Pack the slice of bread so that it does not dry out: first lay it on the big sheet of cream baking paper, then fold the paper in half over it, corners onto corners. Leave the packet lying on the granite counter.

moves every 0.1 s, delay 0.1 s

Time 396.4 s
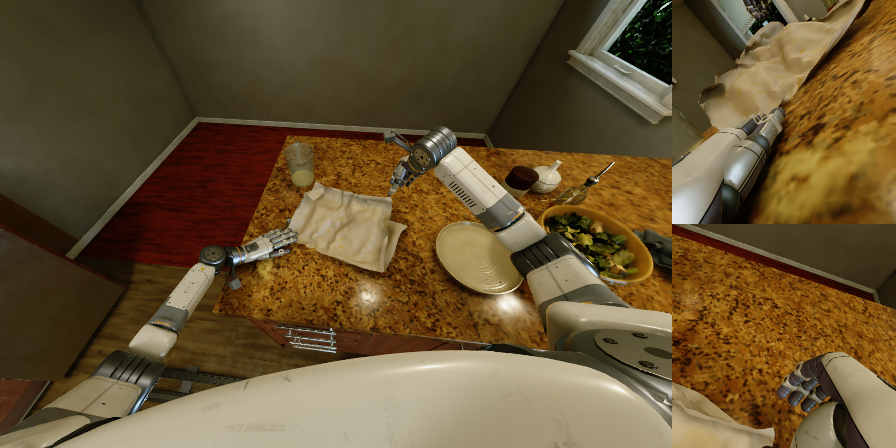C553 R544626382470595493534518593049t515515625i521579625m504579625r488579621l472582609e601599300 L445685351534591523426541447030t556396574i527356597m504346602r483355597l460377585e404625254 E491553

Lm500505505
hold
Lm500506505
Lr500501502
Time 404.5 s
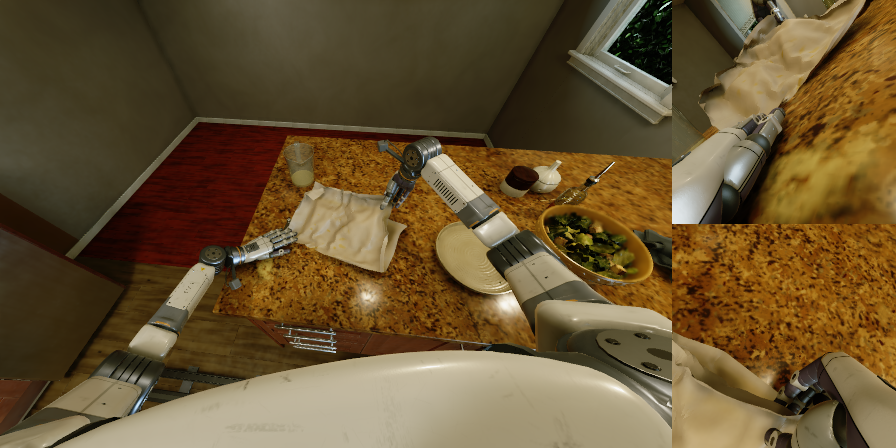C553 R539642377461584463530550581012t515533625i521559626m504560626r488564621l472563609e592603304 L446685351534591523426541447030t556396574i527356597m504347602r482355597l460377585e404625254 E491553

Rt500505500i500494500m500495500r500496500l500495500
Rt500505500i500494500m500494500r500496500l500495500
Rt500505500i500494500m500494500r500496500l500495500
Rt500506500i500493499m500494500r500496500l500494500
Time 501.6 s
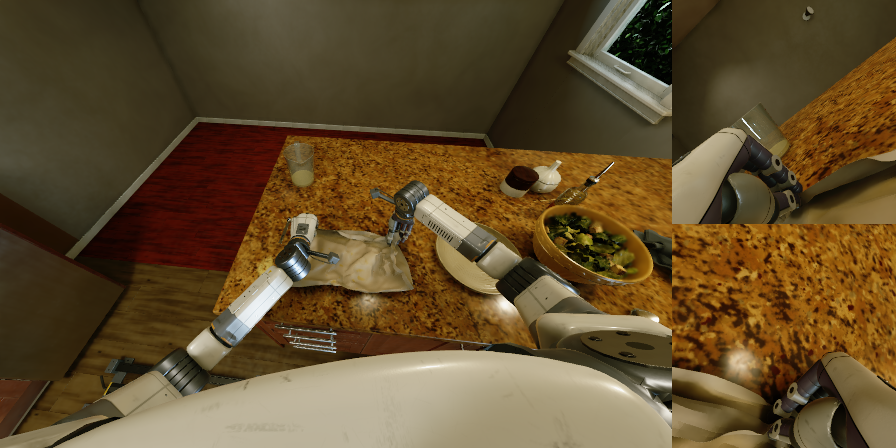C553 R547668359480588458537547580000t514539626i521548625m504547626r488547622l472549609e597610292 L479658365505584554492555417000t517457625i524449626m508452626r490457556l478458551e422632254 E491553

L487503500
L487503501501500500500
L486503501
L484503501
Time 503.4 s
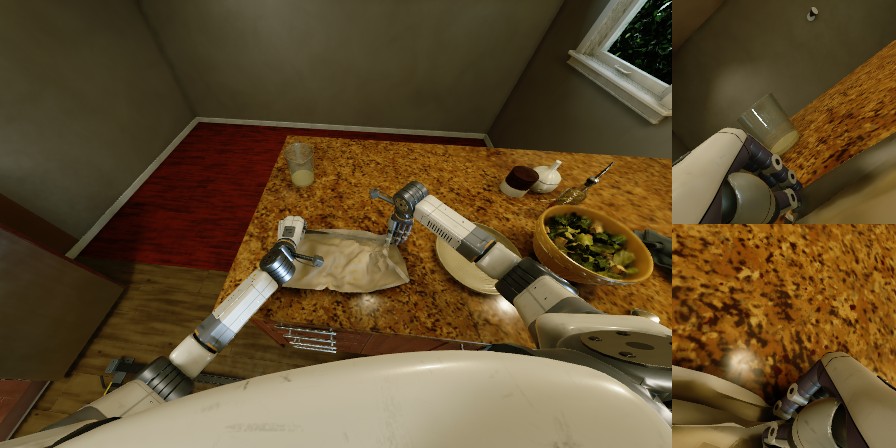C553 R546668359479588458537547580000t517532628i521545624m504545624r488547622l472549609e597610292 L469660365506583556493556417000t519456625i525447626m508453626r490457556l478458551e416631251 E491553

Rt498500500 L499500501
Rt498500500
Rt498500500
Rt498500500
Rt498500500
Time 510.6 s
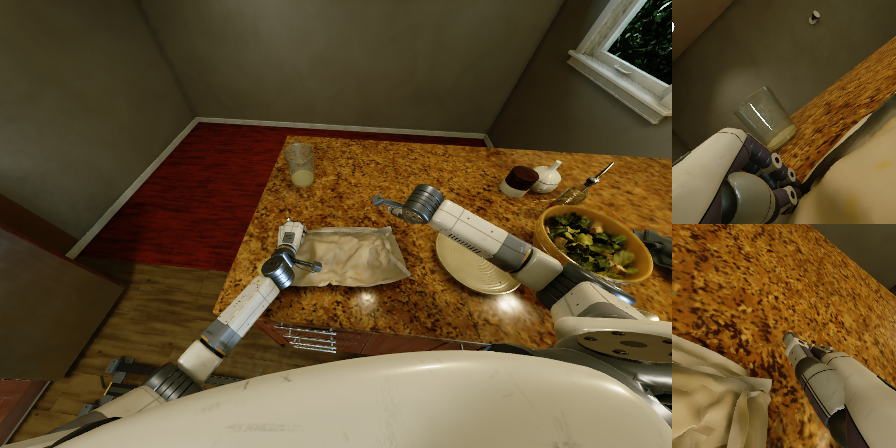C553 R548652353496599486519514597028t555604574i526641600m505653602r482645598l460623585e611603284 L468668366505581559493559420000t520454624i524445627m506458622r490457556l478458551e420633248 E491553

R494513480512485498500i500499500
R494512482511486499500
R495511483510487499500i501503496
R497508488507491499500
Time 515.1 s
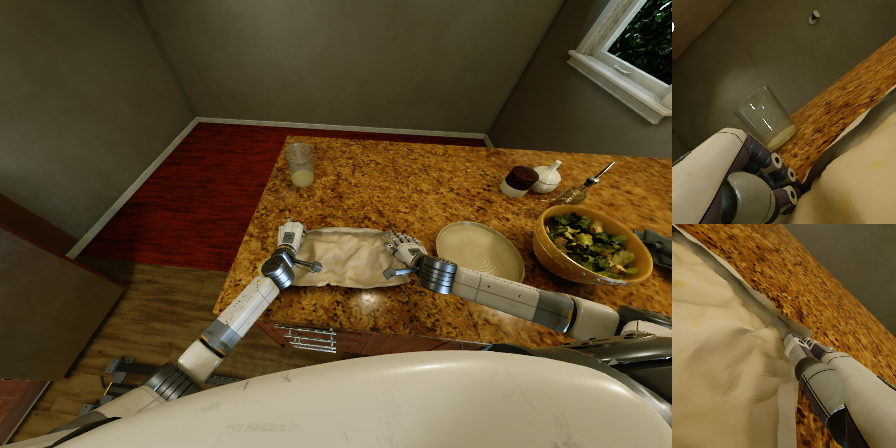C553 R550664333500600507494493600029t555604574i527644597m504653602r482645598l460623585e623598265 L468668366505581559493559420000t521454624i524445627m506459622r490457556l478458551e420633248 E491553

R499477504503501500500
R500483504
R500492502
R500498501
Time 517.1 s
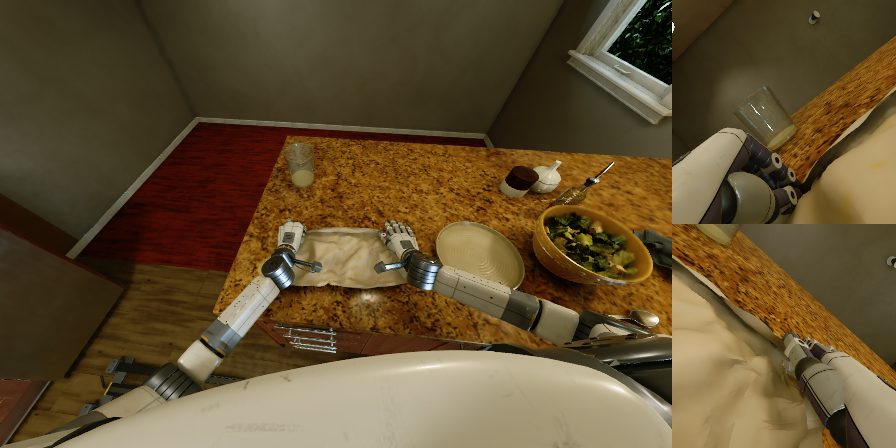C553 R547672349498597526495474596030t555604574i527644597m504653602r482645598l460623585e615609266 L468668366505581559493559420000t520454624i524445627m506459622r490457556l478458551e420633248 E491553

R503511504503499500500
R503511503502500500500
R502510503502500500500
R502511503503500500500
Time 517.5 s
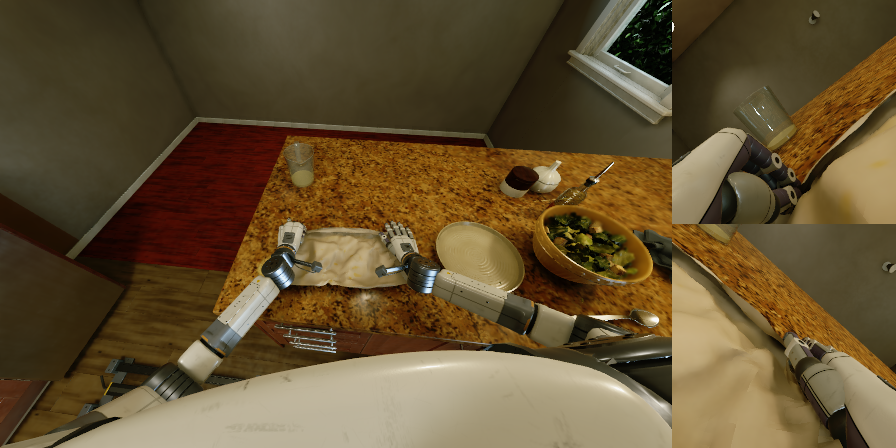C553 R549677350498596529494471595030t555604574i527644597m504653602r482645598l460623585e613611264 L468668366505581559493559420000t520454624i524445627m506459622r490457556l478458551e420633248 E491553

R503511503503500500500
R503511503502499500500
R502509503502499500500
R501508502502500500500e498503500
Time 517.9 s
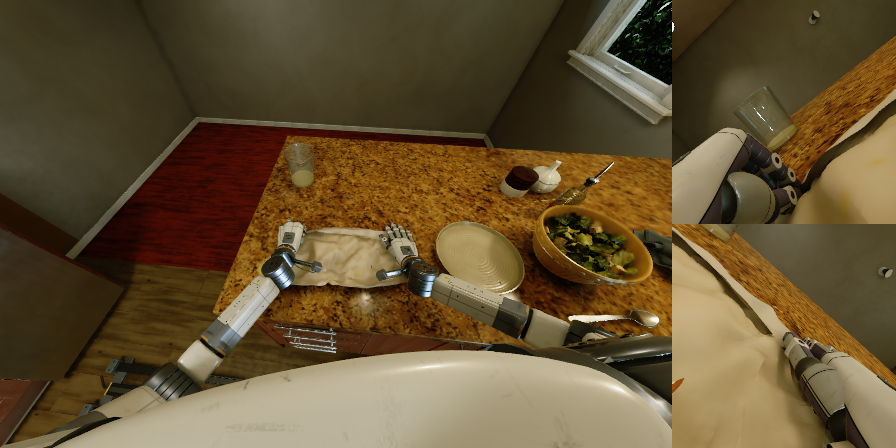C553 R550681352498594533493467594030t555604574i527644597m504653602r482645598l460623585e612613263 L468668366505581559493559420000t520454624i524445627m506459622r490457556l478458551e420633248 E491553

R500508501
R501509501501500500500
R500511500501500500500t500500501i500499500
R500510500501500500500
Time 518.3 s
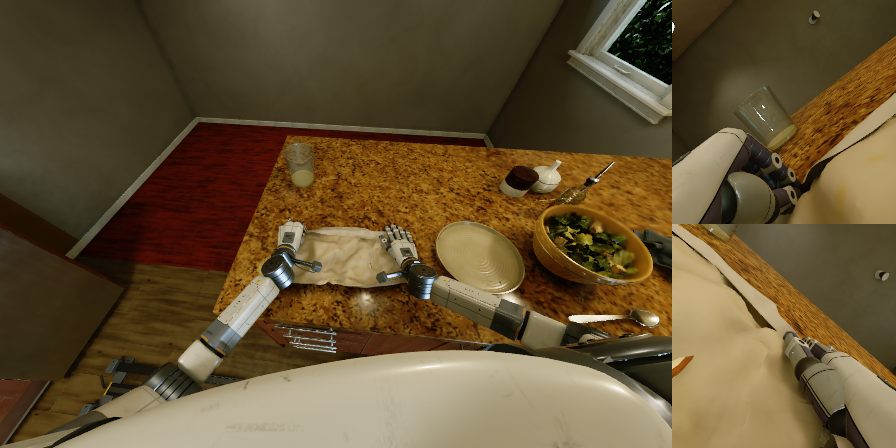C553 R550683352497594535494465593030t556604573i526644596m504653601r482645598l460623585e611614262 L468668366505581559493559420000t520454624i524445627m506459622r490457556l478458551e420633249 E491553

R500508500i500498501m500499501
Rm500499502
Rt500499501i501500500
Rt501499501
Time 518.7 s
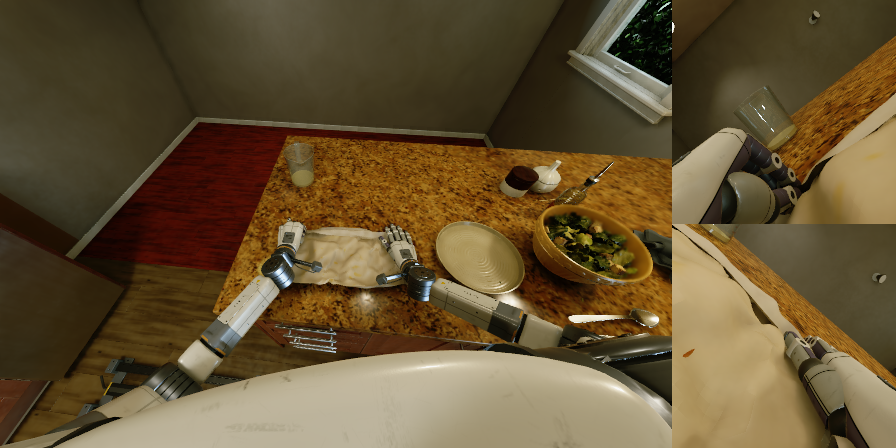C553 R550684352497593537494463593030t556604574i527644595m504655600r482646597l460623585e610615262 L468668366505581559493559420000t520454624i524445627m506459622r490457556l478458551e420633249 E491553

Rt500499501m500498503
Ri500498502r500498502
Ri500498503m501499502 Lt497483493
Rt500500501m501497503 L500501500t496492496i498509497m500496501r500501502l500500501
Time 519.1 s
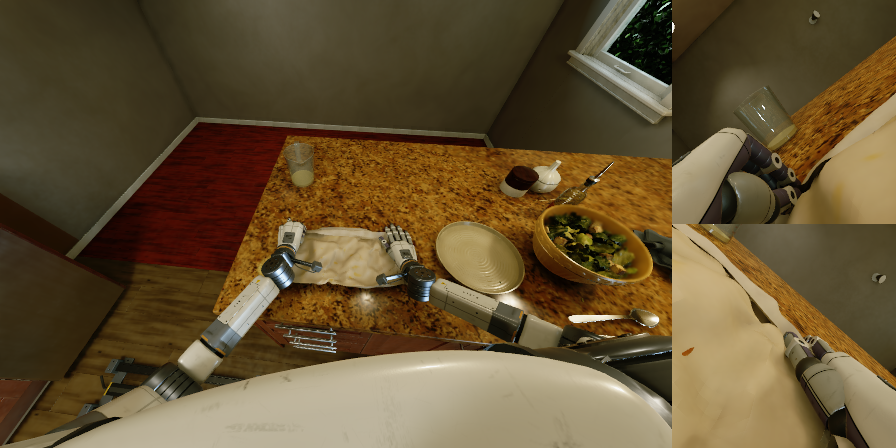C553 R550684352497593537494463593030t556604574i527644596m504655601r482645597l460623585e610615262 L468668366505581559493559420000t521454624i524445627m506459622r490457556l478458551e420633249 E491553

Rt500500501i500498503r501498502 L500499499t495508499i500497498m501485502r500502505l501503503
Rt499500501m500497503 L500498499t495519500i500489500m501477503r500504507l501502507
Rm500498501 L500496498t494521500i499489498m500477503r500502507
Rm500497502 L500495498t495520500i499490499m499480502l500500504
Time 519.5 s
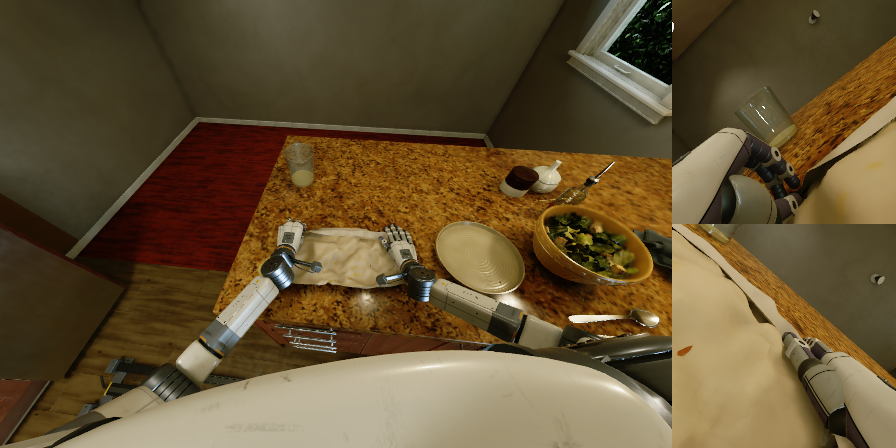C553 R550684352497593538494462592029t556604575i527643597m504653602r483644598l460623585e610615261 L468666365505581559493559420013t517465623i524436626m507438625r490460563l479461557e419633248 E491553

Ri499499501m501498502r500499502 L500495496t496516500i499496499m499493500r500499503
Rm501499500 L499492494499500500500t497512501m500499501r500500502l500500501
Rm501499500r500499501 L498489493498500500500
Ri500500501m501499500 L498487493
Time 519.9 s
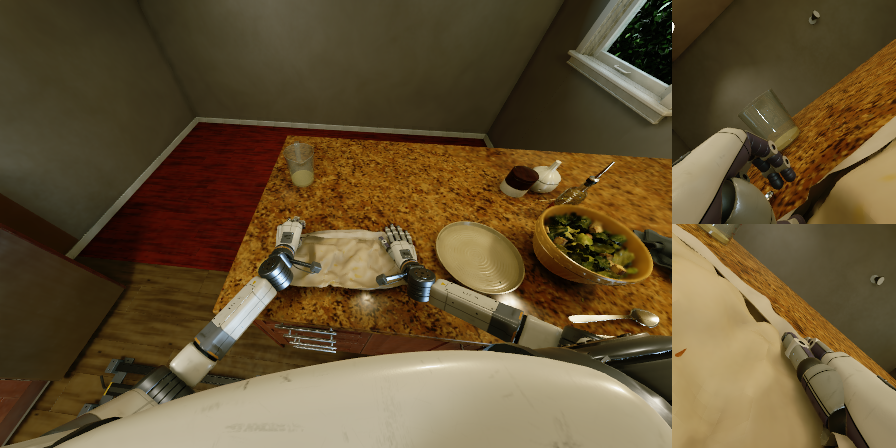C553 R550684352497593538493462592030t556604575i527643597m504653602r482645598l460623585e610615261 L467663363505582557493558419034t513481624i523432625m506432626r490460566l478461559e415632247 E491553

Rm501499499 L499487493498500500500t501496501m500501500
Rm501500498 L499486493496500500500t502493500
Rt499501500i500497503m501501497r500499501 L498483495494500501500t502493500e483490510
Ri500496504m500499498 L498480496489500501500e480486520
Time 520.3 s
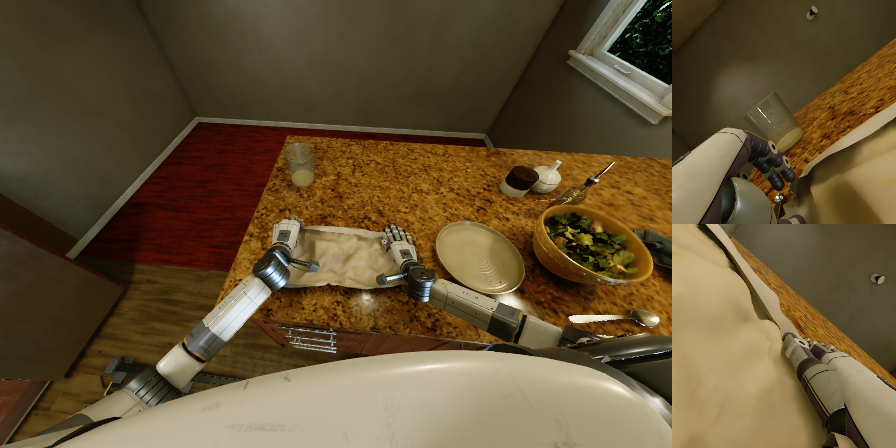C553 R550684352497593537494463593030t556604575i527644597m505655599r482645597l460623585e610615261 L467657359505585553493553416028t514476624i523432625m506433626r490460566l478461559e410629248 E491553

Ri500497503m500499500 L498477497485500501500e482483527
Rt500500499i500499501m499497504 L499477497483500501500
Rm499499504r500498502 L500480498485500502500
Rm500499503r500498503 L501488499491501501500
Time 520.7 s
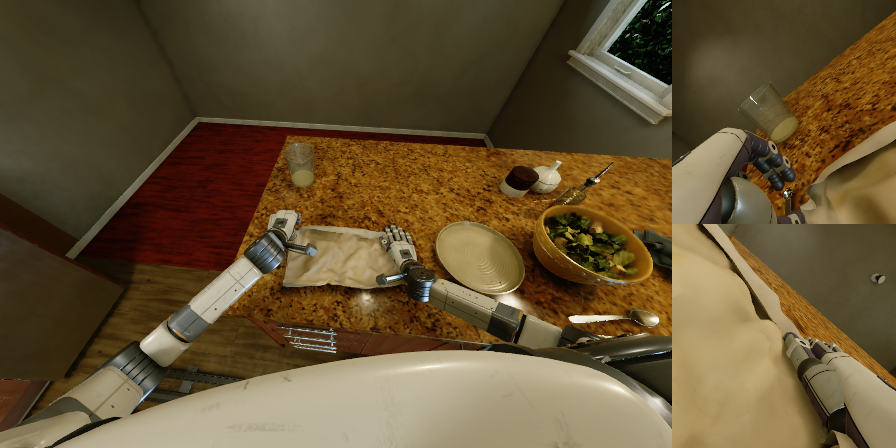C553 R550684352497593537494463593030t555604574i526644596m505654600r482645596l460623585e610615261 L466648357503594533492534406027t515474624i523432625m506433626r490460566l478461559e404623259 E491553

Rt500500501i500498502m500499502
Rm500498503
hold
Ri501498503r500498502
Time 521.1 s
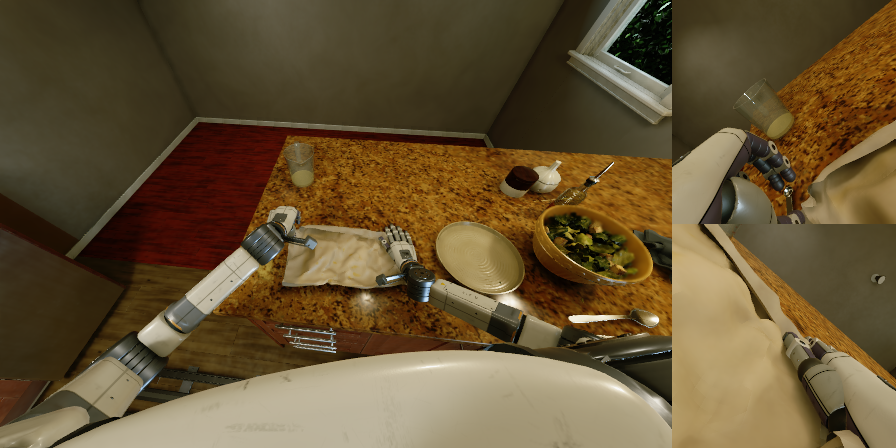C553 R550684352497593537494463593030t555604574i526644596m505655600r482645597l460623585e610615261 L466647357503595531491531405027t515474624i523432625m506433626r490460566l478461559e404622260 E491553

Rt501500500m499497503
Ri501497503
Rt501499500m499497504r500498503
hold
Rt499500500r500498502
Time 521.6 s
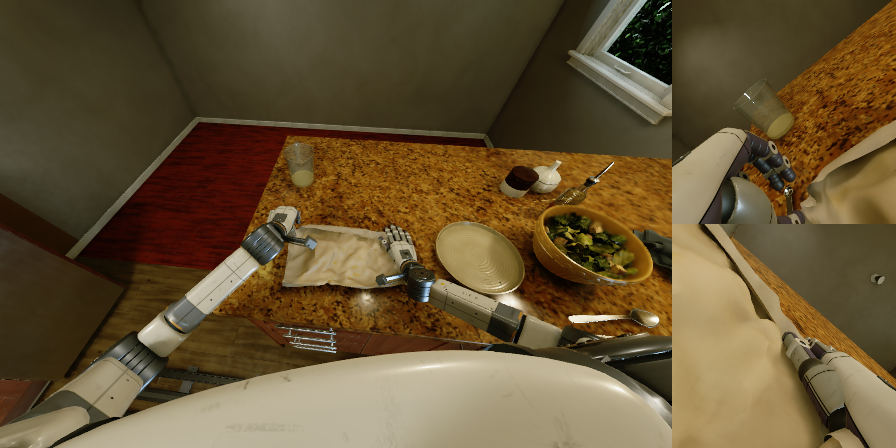C553 R550684352497593537494463593030t556604574i527644596m504655601r482646597l460623585e610615261 L466647357503595531491531405027t515474624i523432625m506433626r490460566l478461559e404622260 E491553

Rm500496504r501495505
Rm500496504r501494506
Ri500498502r500499500
Rr500500499
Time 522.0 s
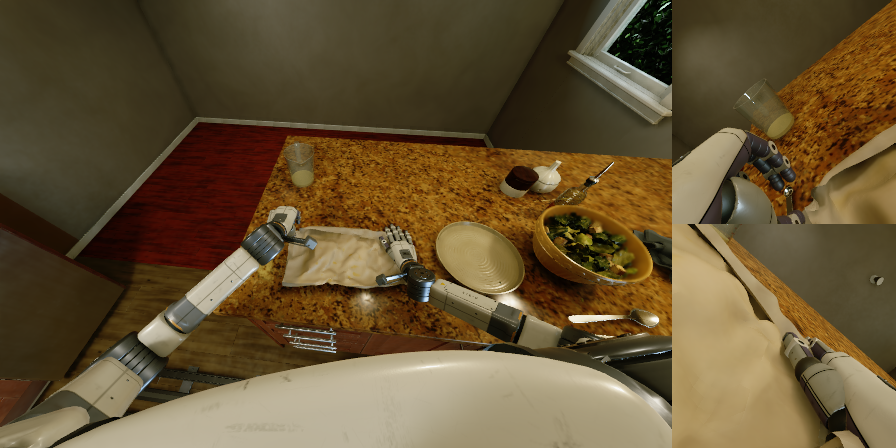C553 R550684353498592538493462592029t555604574i527642598m504653603r483643600l460623585e610615261 L466647357503595531491531405027t515474624i523432625m506433626r490460566l478461559e404622260 E491553

Rm499498502
Ri500499501r500500499
Rr500500498
Rr500499498 Lt508496500i501493501m500498500
Rr500500497 Lt533481495i503472500m500488503r500503508l500500502
Rr500500497 Lt549462482i503445488m500456502r497484541l499498522
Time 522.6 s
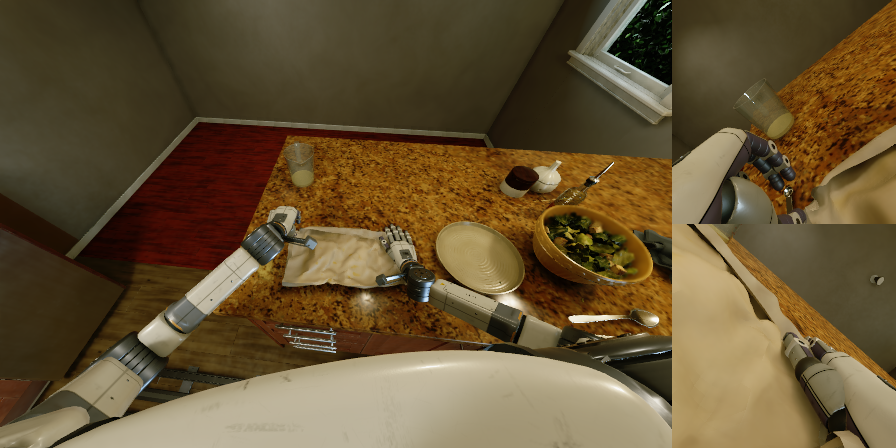C553 R550684352497593538494462592030t555604574i527643597m504654601r482644597l460623585e610615261 L466647357503595531491531405028t527469624i524422626m506429627r490461568l478461559e404622260 E491553

Rt501500500i499499502r500499498 Lt542447466i502442479m499428485r494437552l490471543
Rm500497504r500499501 Lt513442456i500460478m498432474r493403526l482427530
Rr500500502 Lt491457466i500481485r495415493l483422503
Ri500498503m500496505r500500503 Lt487477482i500491492m499486488r498453478l489448483
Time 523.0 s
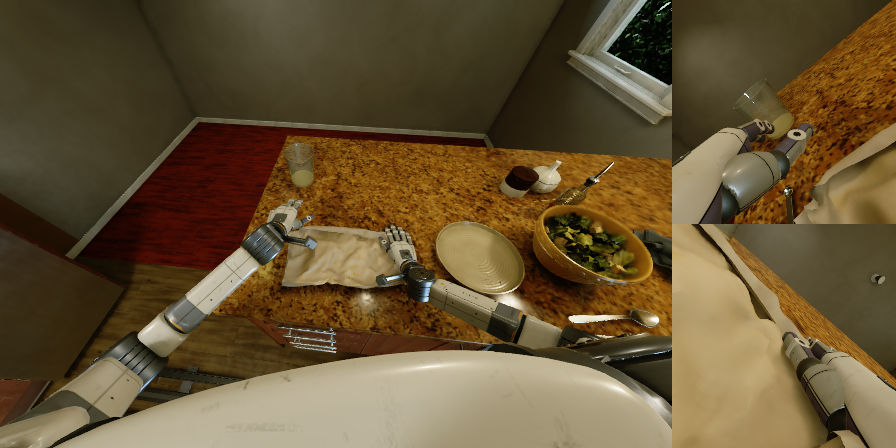C553 R550684352497593537493463593030t556604574i526644596m504655601r482645596l460623585e610615261 L466647357503595531491531405032t565405580i526364604m505351607r483372612l462397600e404622260 E491553

Rm500496504r500500502 Lt492492494i500493493m500495495
Ri500499501 Lt496498500i500495495r500494494l499494495
Ri500498502m500496504r500499502 Lt497499501r500497496
Rt499500500m500496505 Lr500499498
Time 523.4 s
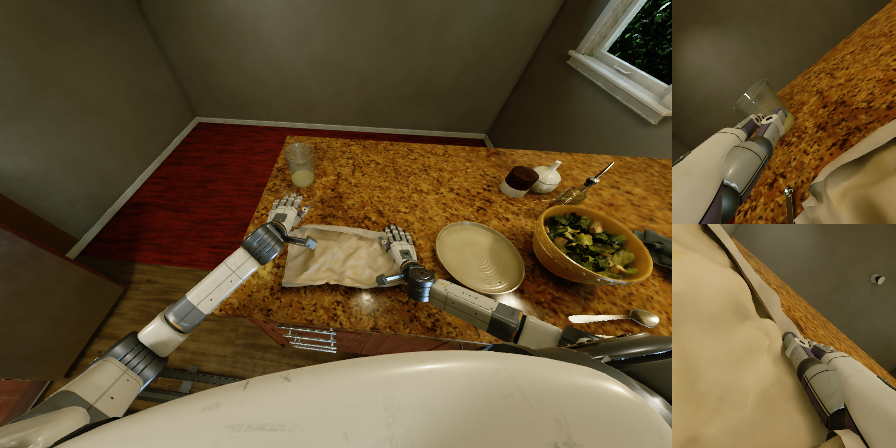C553 R550684352497593537493462592030t556604574i526643597m504654601r482645597l460623585e610615261 L466647357503595531491531405031t556397575i527357597m504346602r482355598l460377585e404622260 E491553

Ri500498503 Lt499499499l500499499
Ri501499501m501496505r500500501 Ll500499498
Rr500500499 Lt501500499
Ri501499500m501496504r500498502 Lt500500499
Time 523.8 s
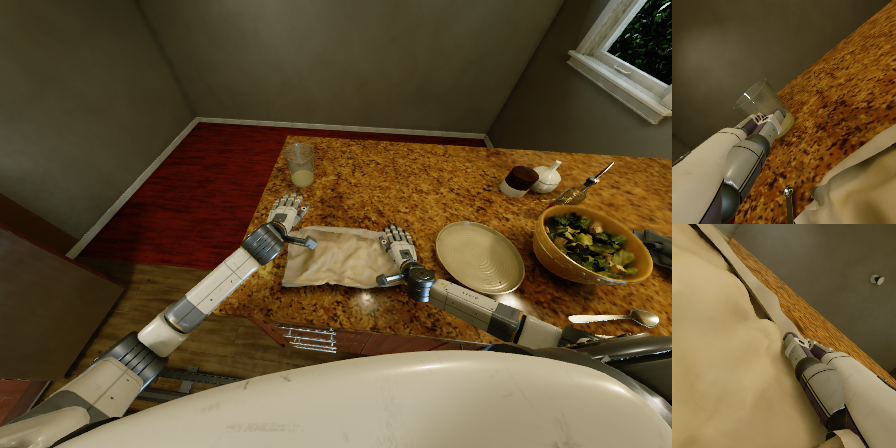C553 R550684352497593538494462592030t555604574i527644597m504654601r482645597l460623585e610615261 L466647357503595531491531405030t555396574i527356597m504346602r482355597l460377586e404622260 E491553

Ri500499500m500496504r500495505 L502505499499500500500l500499499
Ri500498501r500500499 L506514495498500500500
Rm500496504 L510522493498500500500
Ri500497502r499501498 L512525492498500501500t500500501l500499498
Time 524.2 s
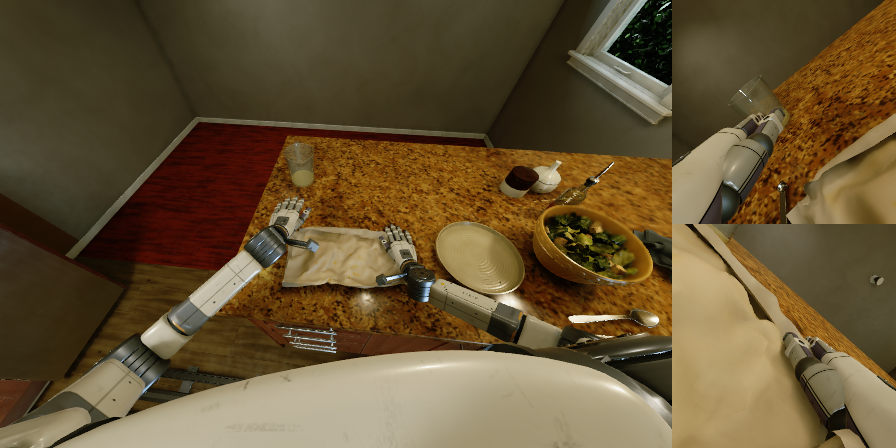C553 R550684352498593538493462592029t555604574i527643597m504653602r483644599l460623585e610615261 L468652355503596529491529405030t555396574i527356597m504346602r482355597l460377585e406624259 E491553

L512527491497500501500
Ri500498502r499500498 L513526490497500500500
Rr499500498 L511525491498500500500l500499499e508506495
Rr500500497 L508522494t501500500
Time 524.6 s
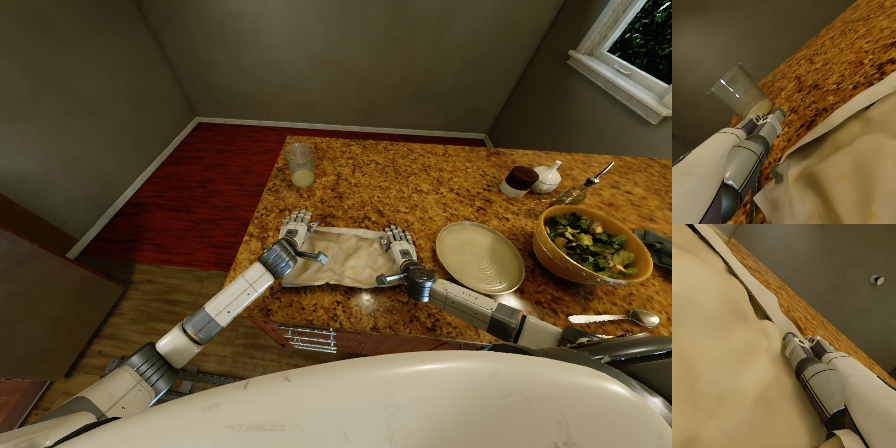C553 R550684352498593538494462592029t555604574i527642597m504653602r482644598l460623585e610615261 L473663350502597526491526404030t555396575i527356597m504346602r482355597l460378587e410627256 E491553

Ri499499502 L505519497l500498498
Ri499498503m500496505r500500497 L503516499t501500500l500498498
Ri499499502r500500498 L500515500501500500500t498499500
Ri500498503r500499502 L500514501502500500500t499500500
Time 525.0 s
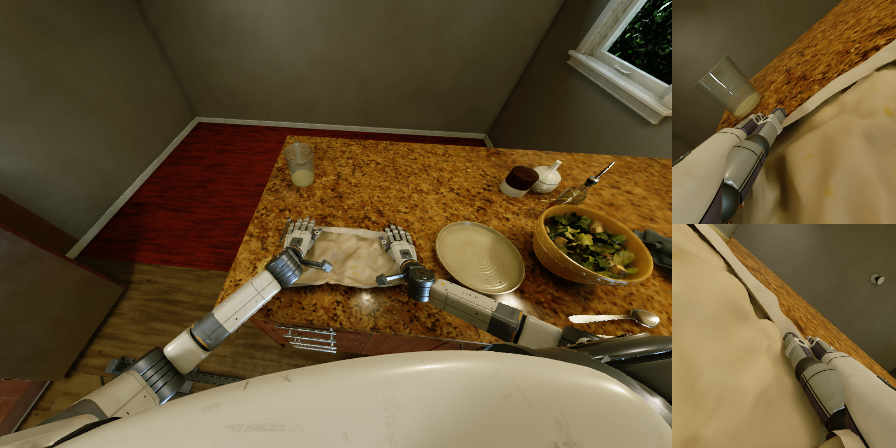C553 R550684352497593537494462592030t555604574i527643597m504654601r482645595l460623585e610615261 L474670349502596526491526404030t557396575i527356597m504346602r482355597l460376584e412629254 E491553

Rt501500500r500500502 L499514501t498499500
Ri500498503r500500502 L499513501502500500500t500500499l500501501
Rr500498503 L499512502t501500500
Ri500498502m500495506r500501500 L498511501502500499500l500501501
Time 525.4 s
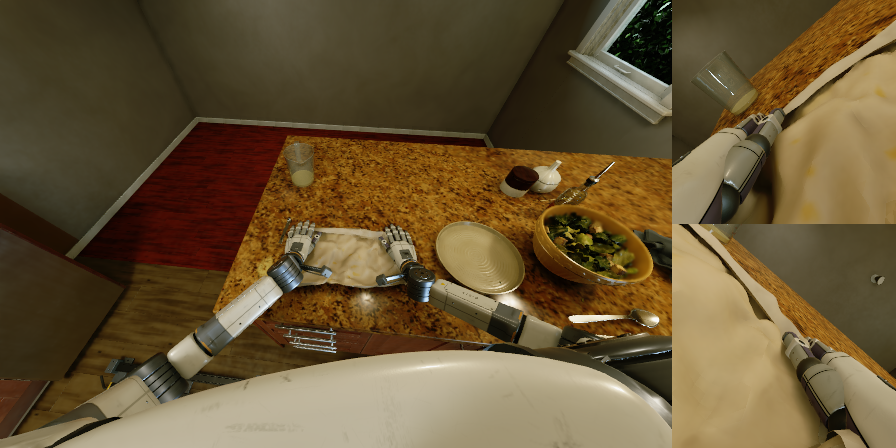C553 R550684352497593538494462592030t556604574i527644597m504654601r482645597l460623585e610615261 L474675350502596529491529405030t555396574i527356597m504346602r482355597l460377585e414630252 E491553

Ri500499501r500500501 L497510501502500499500
Rm500495505 L496510501502500500500
Rt499500500i500498502m500496504 L496508502502500500500t499500500
Rr500500499 L496508502502500500500
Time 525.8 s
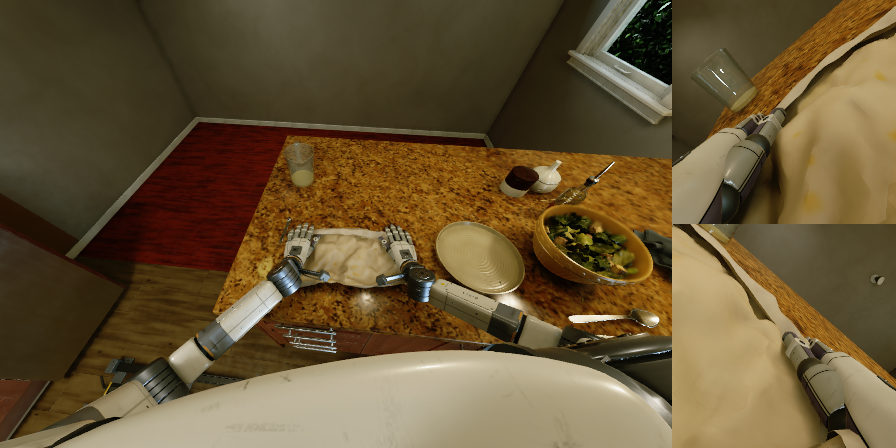C553 R550684352497593537494462592030t556604574i527644597m504654601r482646597l460623585e610615261 L473679350503595532491532406030t556396574i527356597m504346602r482355597l460377585e414631250 E491553

Rm500494506 L496508502
Rr500499500 L496509501501500500500
Rr500499501 L497508501502500500500
L497509501502499500500
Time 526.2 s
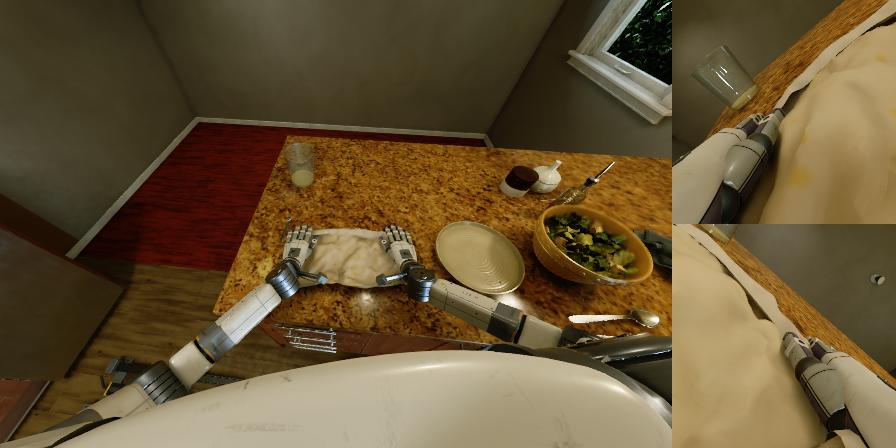C553 R550684352497593537494462592030t555604574i527643597m504654601r482645596l460623585e610615261 L471682351503594534491534406030t555396574i527356596m504346602r482355597l460377585e415631248 E491553

L499509502503500500500e503501498
L500509502
Rr500499502 L499508501501500500500i500501501m500499498
Rm500494507
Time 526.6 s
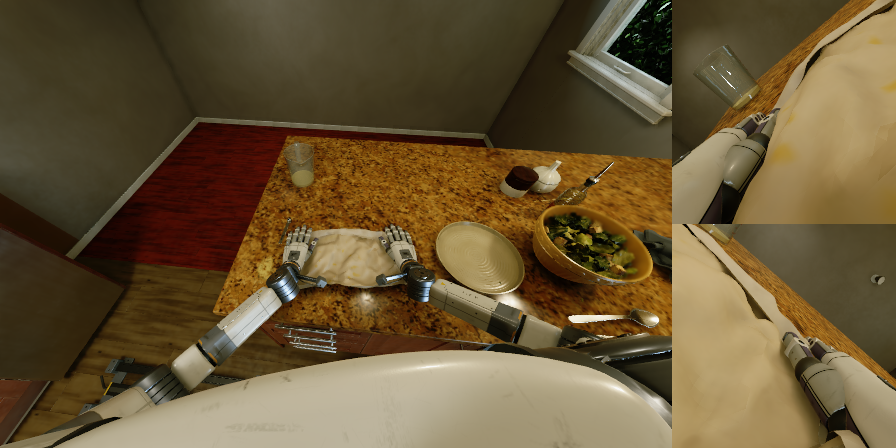C553 R550684352497593537493463592030t556604574i527643597m504654601r482645597l460623585e610615261 L471685351504593538491538408031t555396574i527355595m504345600r482354596l460377585e416632247 E491553

Li500502502m500501501
Lt501500500m500503503r500501502
Rr500499501 Li500502503
R501503499i500499502m501494506 Lm500503504r500502502
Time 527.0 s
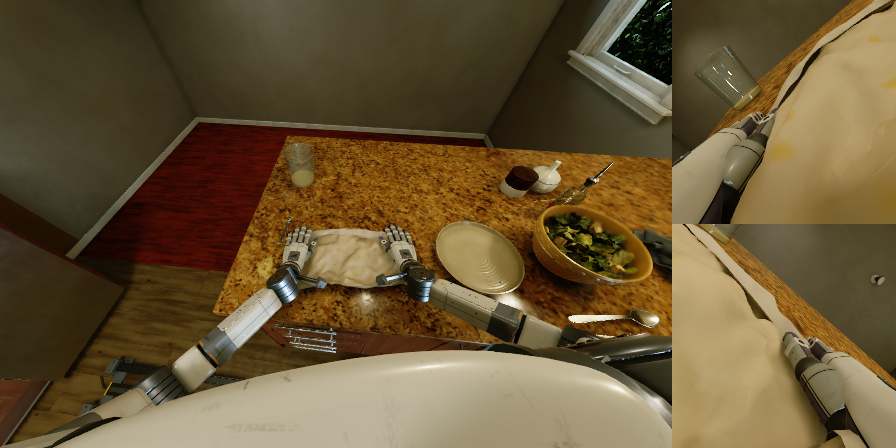C553 R550684352497593538493462592029t556604574i527643597m504654602r482645597l460623585e610615261 L471685351504592538491538408031t556396574i527355595m505345600r482354596l460377585e416632247 E491553

R501498499 Li500503503m500503503r500503503
R501494499496500500500t498500501 Lt499500501m499503504r500502502
R500492499495500500500i500499500m500495505
R500489499496500500500t500501500i500501498r500500499 Li500502503m499503504
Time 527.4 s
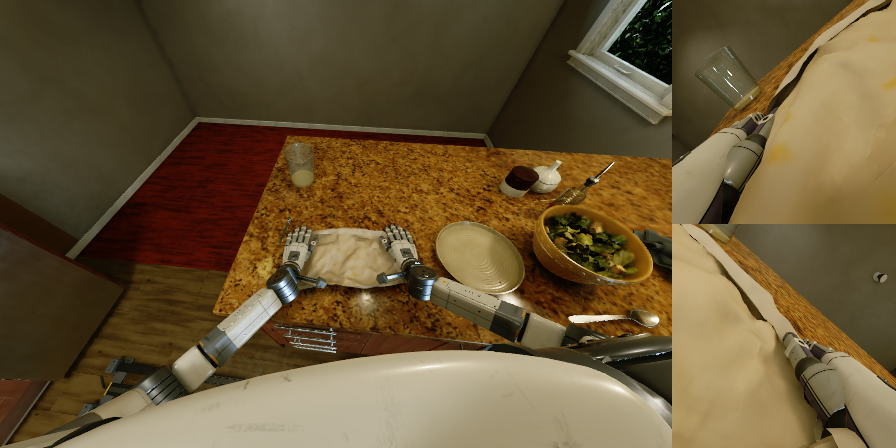C553 R550682352497594534493466594027t554604575i527642599m505650605r482644598l460623585e612613262 L470685351504592538491539408031t556396575i527356596m504345601r482355597l460377585e416632247 E491553

R501484497496500499500 Lt501501500i500503504
R503480496496500499500m499503497r500501499 Lt501500500i500503503m500504504
R503478495496500500500m499505495 Lt499500500m500504504r500502502
R503478494496500500500m500505495 Lm500504504
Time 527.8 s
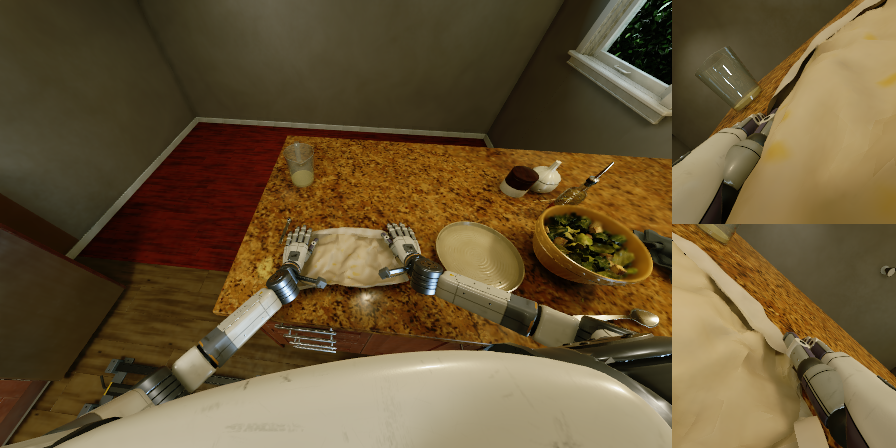C553 R551674349498596529493471595028t555604574i527643597m504651605r482645597l460623585e616608264 L470685351504592539492539408030t556397575i527357596m504346601r482355597l460377585e416632247 E491553

R504478492495500500500 Li499503503
R505479489495500500500m500501499 Li499503504m500504505
R506479484494501499500
R507480479494501499500e516476501 Lr501502502
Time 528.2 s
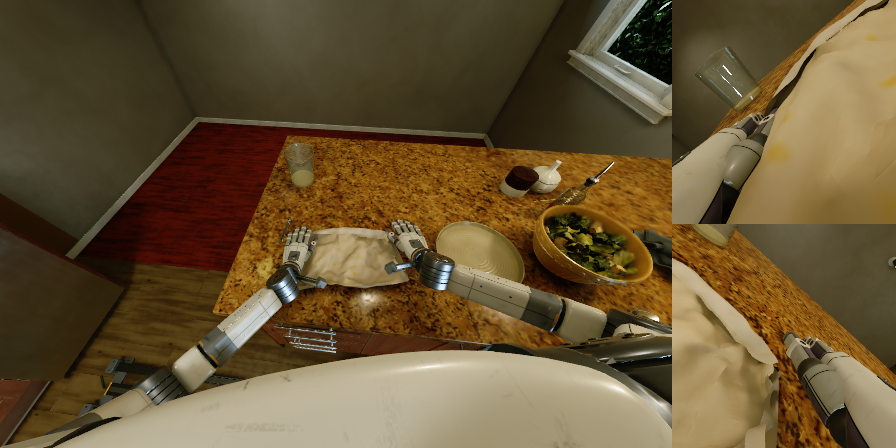C553 R553665344499598522494478597029t555604574i527643597m504653602r482645597l460623585e622600265 L470685351504592539491539408030t555396575i527357597m504346601r482355597l460377585e416632247 E491553

R508481477494500500500 Lt501500500
R508483477493500500500
R508483476493501500500
R508483477494501499500 Li500502503r500502502
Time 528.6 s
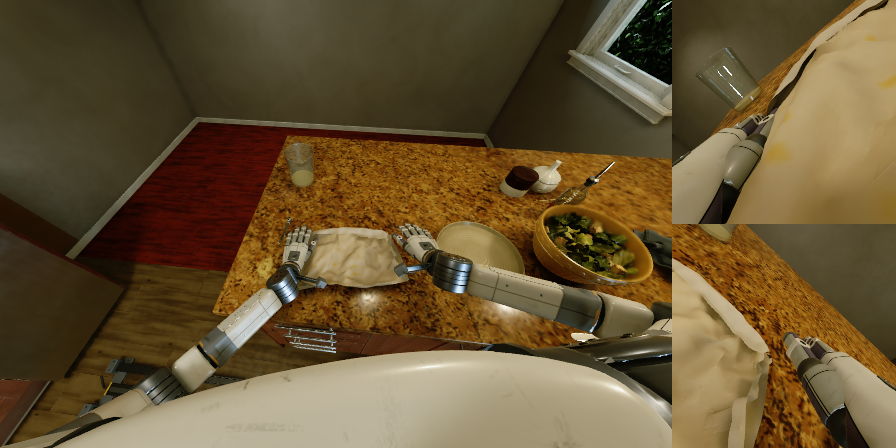C553 R556657333499599513495487599029t555604574i527643597m504653602r482645597l460623585e629588264 L470684351504592539492539408030t556396575i527357597m504346602r483356598l460377585e416632247 E491553

R507485479494500499500
R505489484495500500500 Li500502502r500502503
R503495492
Lr500502502
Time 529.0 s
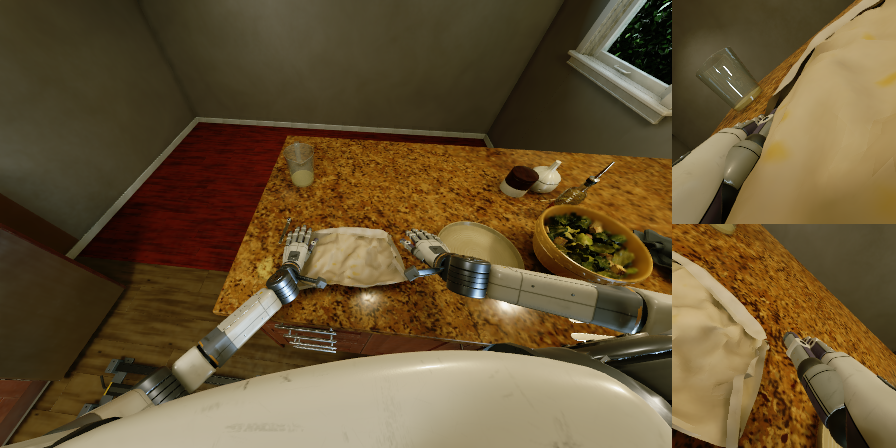C553 R559652326499600507495493600029t555604574i527643597m504653602r482645597l460623585e632580263 L471684352504592539492539408030t556396575i527357598m504347602r482356598l460377585e416632247 E491553

Lm500504504r500501501
R499500502
Li500501500
Li500501500
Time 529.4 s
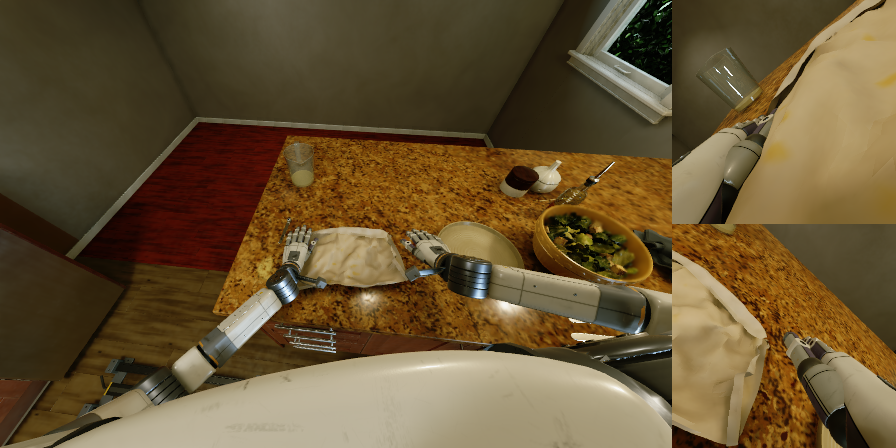C553 R559652326499600507495493600029t555604574i527643597m504653602r482645597l460623585e632580263 L471684352504592539492539408029t556396575i527358598m504347602r482356598l460377585e416632247 E491553

R498504498502500500500 Li500501499
R492511493505499500500 Li500501499
R487517487507499500500 Li500500498m500503503r501500500
R485519485508499500500 Li500499497
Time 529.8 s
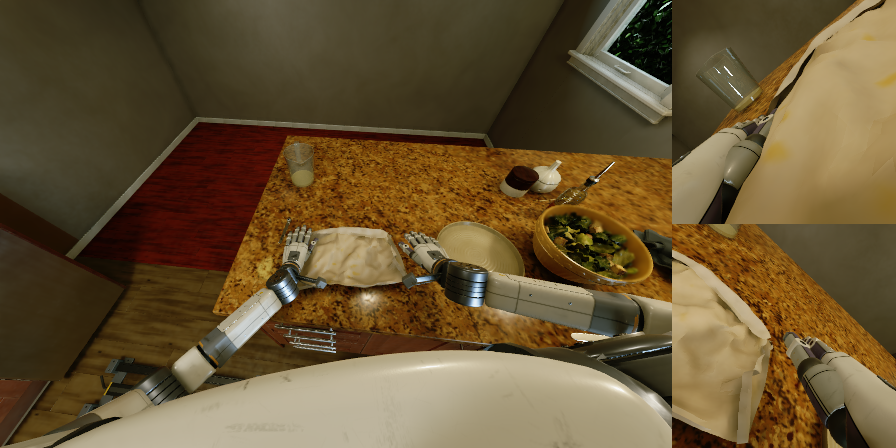C553 R556656324499599513494487599029t555604574i527643597m504653602r482645597l460623585e631586261 L470684351504592539492539408029t556396575i527357598m504347602r482356598l460377585e416632246 E491553

R485520485508498501500 Li500499496
R485520485508498501500 Li500499496r500500501
R488519488507499501500 Li501497494
R493517493506499500500 Li501499497r499501501
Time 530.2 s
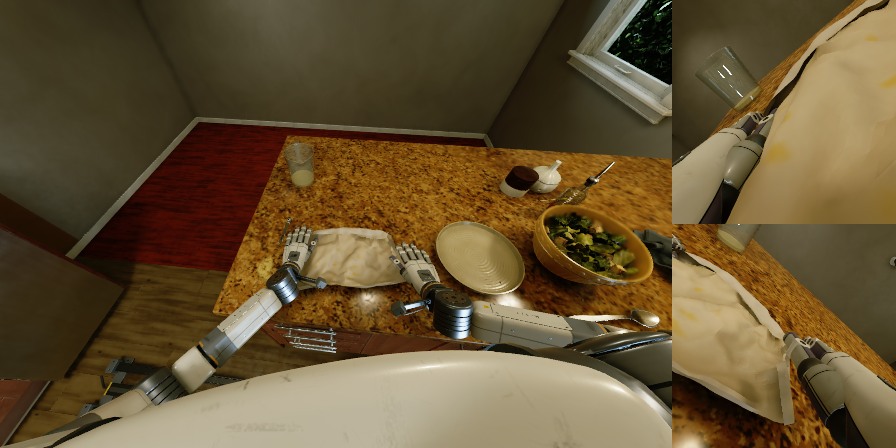C553 R550664318498597524492475597029t555604574i527643597m504653602r482645597l460623585e627595254 L470685351504592539492539408031t556396575i527355594m505346601r483354597l460377585e416632247 E491553

R497516497504499500500 Li500502503r499501501
R499516500503500500500e495509497 Lt499500500i499502504m499504505
R499516501 Li499503505m499505506
R500516501502500500500 Li500501502r500501501
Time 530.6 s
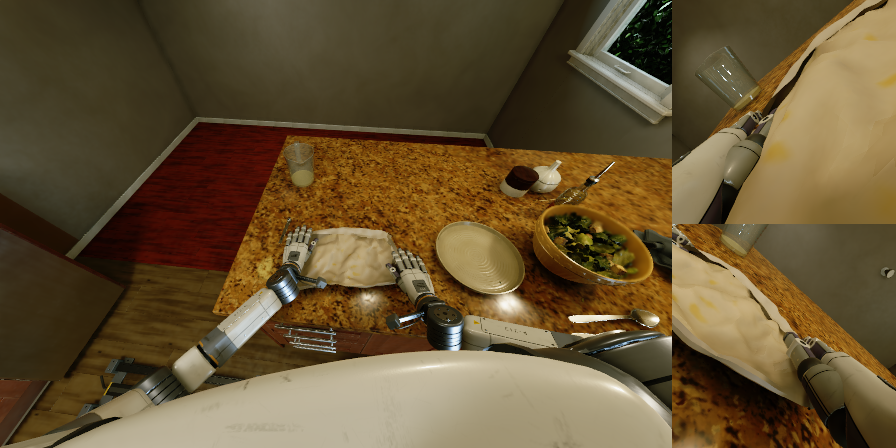C553 R549670317498596529492471595029t555604574i527643597m504653602r482645597l460623585e624600252 L470685351504592539491539408030t555396574i527356595m504346601r482354597l460377585e416632247 E491553

R500516501503500501500
R500516501503500501500 L499504500i500501502m500505506
R500515501502500500500 Lr500502501
R500514501502500500500 Lt501500500r500502502
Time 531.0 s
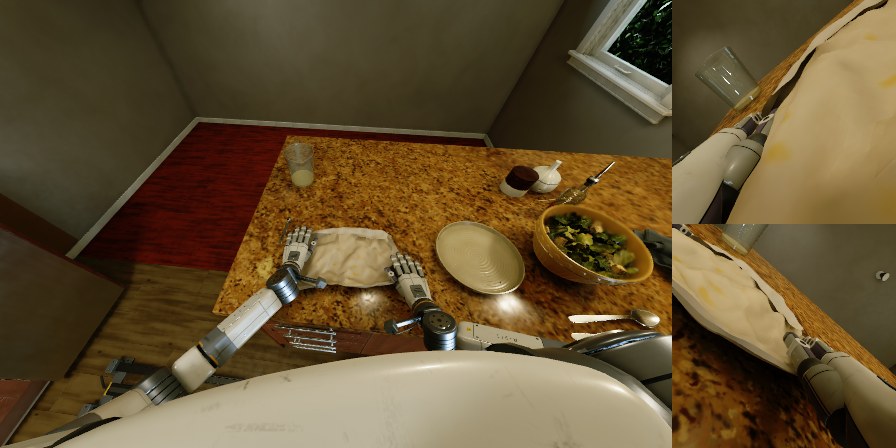C553 R549677318497594533492467594029t555604574i527643597m504653602r482645597l460623585e622603250 L470684351504592539491539408030t555396574i527356596m504346601r482355597l460377585e416632247 E491553

R500512501502500500500 Lm500504505
R500510501502500500500 Lm500504504r500502503
R500508501 Lr500502502
R500508501501500500500 Lm500505505
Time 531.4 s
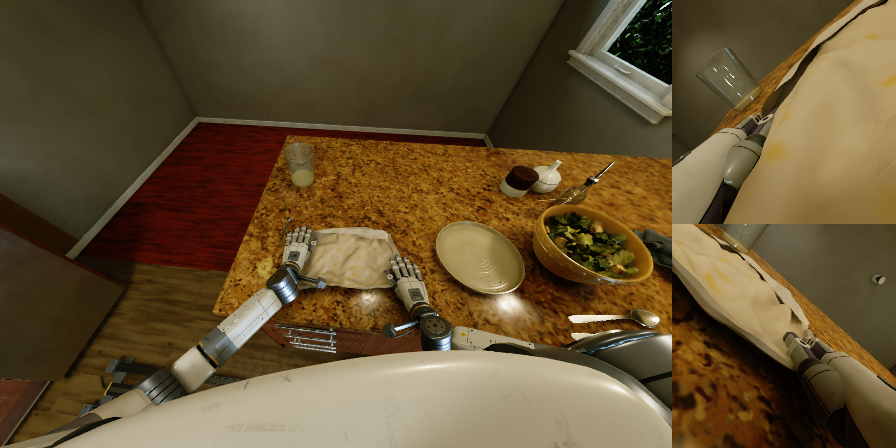C553 R549681318497593536492464593029t555604574i527643597m504653602r482645597l460623585e620606248 L470684351504592539491539408030t556396574i527356597m504346602r482355598l460377585e416632247 E491553

R500508501502500500500 Lm500505505
R501509501
R500509501501500500500t501500500 Lm500505505r500502502
R500509501501500500500i500498502m501500500 Lt499499499r500502503
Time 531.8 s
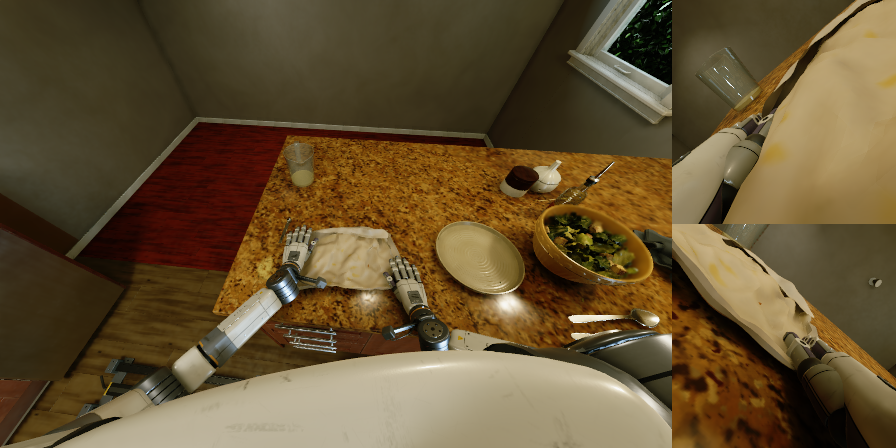C553 R549684318497592539492461592030t555604574i527645594m504654601r482645597l460623585e619608247 L470684352504592539491539408030t556396574i527356597m504347602r482356597l460377585e416632247 E491553

R500509500i499497504 Lm500505506
R501507500499500500500t500500501m501498502 Lr500502502
Rt501499501i499496506 Lt501501501i500502502r500502502
Rt502499501i499495506 Lt501501501
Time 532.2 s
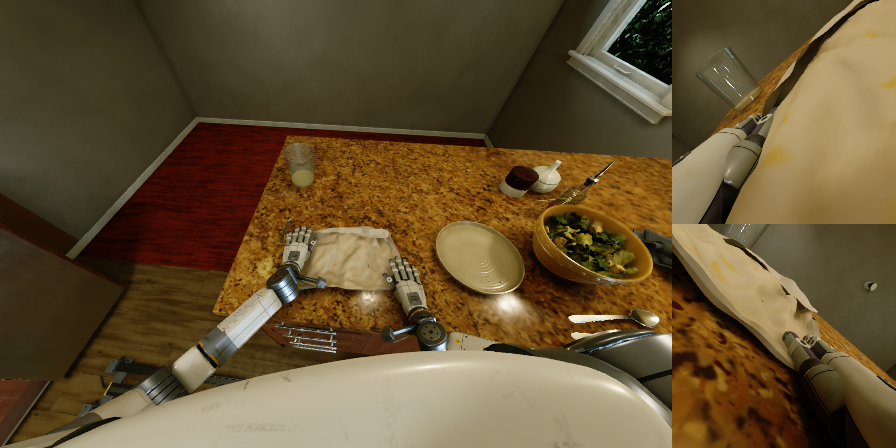C553 R549685319496591541492459591032t556604574i527646593m505655599r482646596l460623585e618609246 L471684352504592539491539408029t556396574i527356597m504346602r482356598l460377585e416632247 E491553

Rt500500501i500494507m500497504r500498502 Lm500505505
Rt501499500i500495505m500496505 Lt499500500
Ri500495506 Lm500505505r500501501
Rt499500500i500494506m500496505r500498502
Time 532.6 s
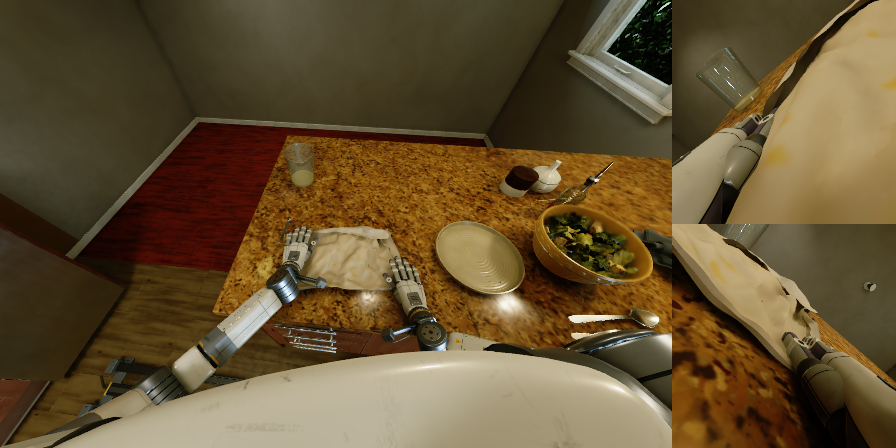C553 R549685319496591541492459591031t556603574i526645595m505655600r483645597l460623585e618609246 L471684352504592539491539408030t555396574i527357597m504347602r482356598l460377585e416632247 E491553

Rm500495505
Ri500494506r500498502
Ri500494507m499495505r500498503
Rr500498503
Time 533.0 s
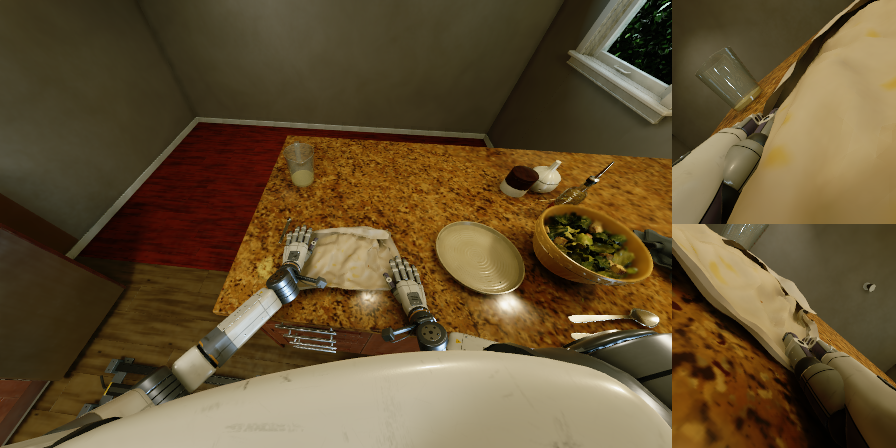C553 R549685319496591541492459591030t555604574i526644596m505654600r483645597l460623585e618609246 L471684352504592539491539408030t555396574i527357597m504347602r482355598l460377585e416632247 E491553

Rm499495506 Lt501500500i499501501
Rr500498502
Ri501494507 L500501500
Rm499495506 L500497499497500500500t499500500
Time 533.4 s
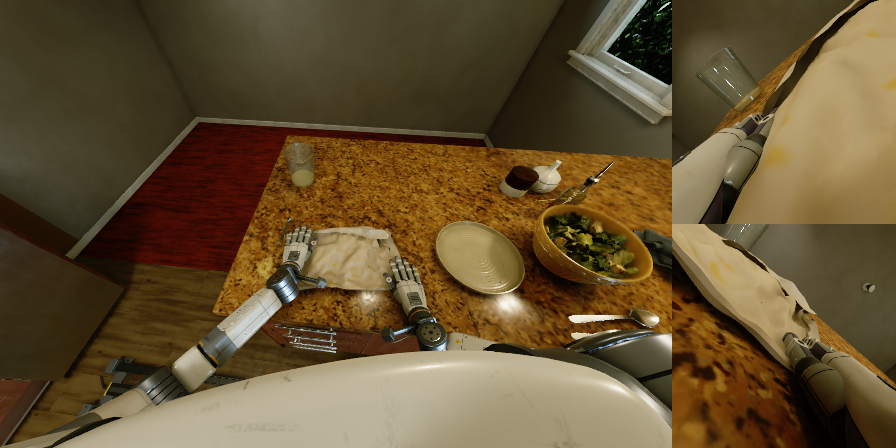C553 R549685319496591542492458591030t555604575i526644596m505654601r482645598l460623585e618609246 L471684352503592539491539408030t556396574i526357597m504347602r482356598l460377585e416632247 E491553

L499493499496500500500
L499490500496500500500i501500500r500499500
Rm499494506 L499486500496499500500i501499499r500499499
Ri501494506r500499501 L499482499496500501500m500499499
